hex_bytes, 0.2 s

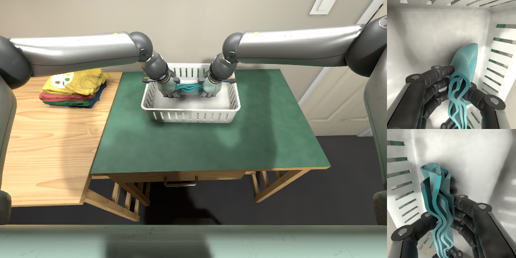R 53 521 574, -19 87 47, 12 49 -86, 10, tips 0 -24 145, 23 0 146, 0 5 147, -23 0 146. L -86 521 576, 17 86 47, 13 -50 86, 8, tips 0 15 144, 23 -4 145, 0 -10 146, -23 -4 145. Base. Head 0 55. Camera 596, 0 82 57, 100 0 0

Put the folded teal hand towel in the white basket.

7F58958267BF7F680DFFF8008008008008008008008008008008008007E776E82484B7EB7EFFFF800800800800800800800800800800800800800800800800800
